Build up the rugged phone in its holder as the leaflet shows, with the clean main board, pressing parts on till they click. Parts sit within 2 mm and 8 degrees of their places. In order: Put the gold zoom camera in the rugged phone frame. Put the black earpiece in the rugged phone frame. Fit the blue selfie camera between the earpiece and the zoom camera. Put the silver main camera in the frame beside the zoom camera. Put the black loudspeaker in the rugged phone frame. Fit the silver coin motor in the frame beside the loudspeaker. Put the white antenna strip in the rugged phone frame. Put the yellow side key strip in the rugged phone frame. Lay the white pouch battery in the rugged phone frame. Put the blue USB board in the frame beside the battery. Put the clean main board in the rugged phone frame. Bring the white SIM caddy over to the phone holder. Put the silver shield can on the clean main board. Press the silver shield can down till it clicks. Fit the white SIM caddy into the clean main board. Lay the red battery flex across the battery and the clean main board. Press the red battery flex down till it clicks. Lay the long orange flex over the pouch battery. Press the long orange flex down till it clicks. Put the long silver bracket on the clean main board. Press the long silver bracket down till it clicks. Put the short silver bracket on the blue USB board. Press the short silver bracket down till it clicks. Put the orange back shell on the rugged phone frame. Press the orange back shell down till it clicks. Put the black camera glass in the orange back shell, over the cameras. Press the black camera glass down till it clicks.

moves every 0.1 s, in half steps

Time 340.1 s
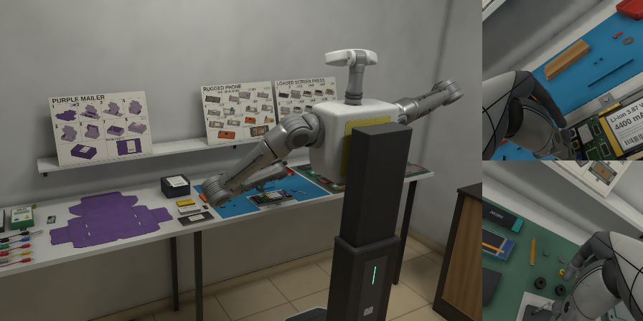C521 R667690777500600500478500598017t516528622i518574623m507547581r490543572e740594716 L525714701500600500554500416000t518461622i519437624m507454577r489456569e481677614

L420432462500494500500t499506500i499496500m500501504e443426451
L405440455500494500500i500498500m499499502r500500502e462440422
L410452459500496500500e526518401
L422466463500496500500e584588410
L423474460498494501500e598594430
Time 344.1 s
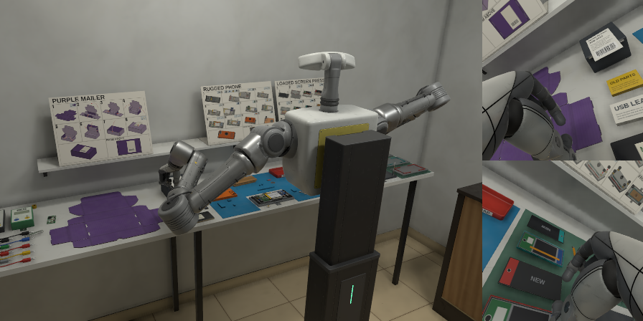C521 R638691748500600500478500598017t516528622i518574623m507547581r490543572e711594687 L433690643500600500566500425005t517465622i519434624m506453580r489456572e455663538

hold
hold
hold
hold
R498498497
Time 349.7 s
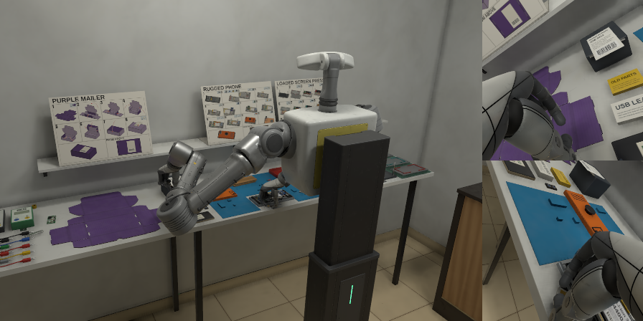C521 R538727684500600500408499539003t517536622i519564623m506547580r489543571e609630732 L432690643500600500566500425005t517465622i519434624m506453580r489456572e455663538

Ri499502501
R506502501i499503501
R507502500i499503502
R509502499
R509502499
R509502499
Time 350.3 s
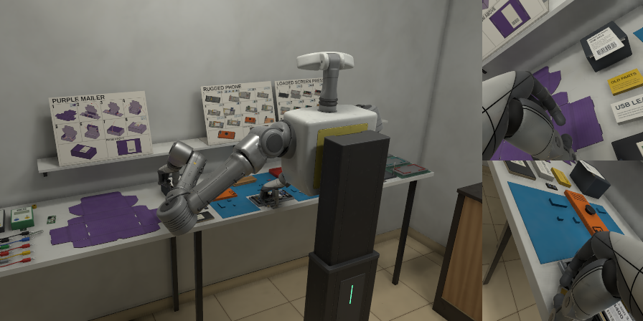C521 R539727684499600500408499538004t517536622i518566624m506547580r489543571e610630732 L432690643500600500566500425005t517465622i519434624m506453580r489456572e455663538

hold
R507502500
Ri500499500
hold
Ri500498500
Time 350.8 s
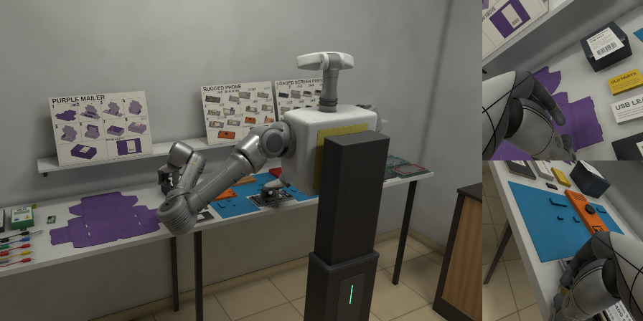C521 R540727683499600501408499539004t517536622i518567625m506547580r489543571e610631732 L432690643500600500566500425005t517465622i519434624m506453580r489456572e455663538

Ri500498499
hold
Ri500498499
hold
hold
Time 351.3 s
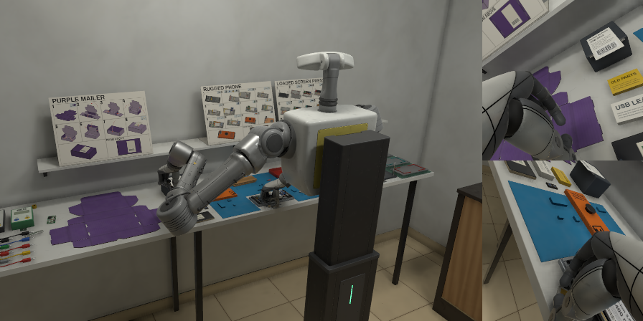C521 R540727683500600500408499539003t517536622i518565624m506547580r489543571e610631732 L432690643500600500566500425005t517465622i519434624m506453580r489456572e455663538

hold
hold
R504500499
R507500500
R509500499
R509500496i500500501
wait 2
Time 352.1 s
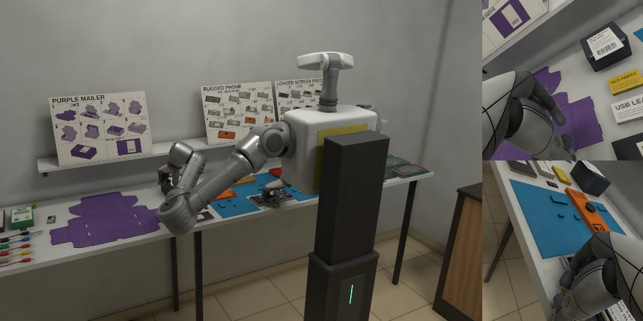C521 R541728683500600500408500539003t517536622i519565625m506547580r489543571e611631732 L432690643500600500566500425005t517465622i519434624m506453580r489456572e455663538

R503498498i500500499
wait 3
Rt500501500i500499500
R503500501t500504500i500495500
hold
Rt501504500i501495500
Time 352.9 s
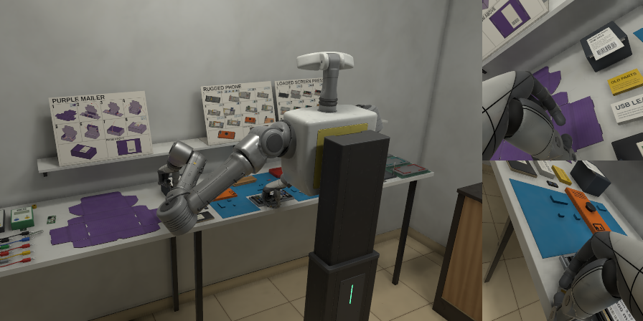C521 R541728683500600500408500539000t518539622i519563624m506546580r489543571e611631733 L432690643500600500566500425005t517465622i519434624m506453580r489456572e455663538

Rt499500500i500499499
Rt500503499i501496498m500501499r500500499
Rt500504498i500495497m500500496r500500497
Rt501505498i501495498
Rm500500497r500500497
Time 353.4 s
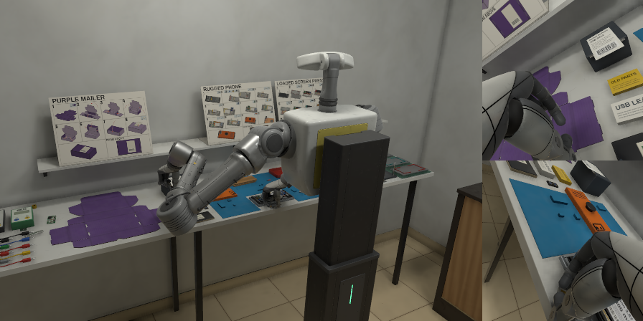C521 R541728683500600500408500539000t518538622i519562624m507547577r489543569e611631733 L432690643500600500566500425005t517465622i519434624m506453580r489456572e455663538

Rm500500497r500500497
Rm500500497r500500497
R502496499
R502480499m500500497r500501497
R501462502498496501500e500462507
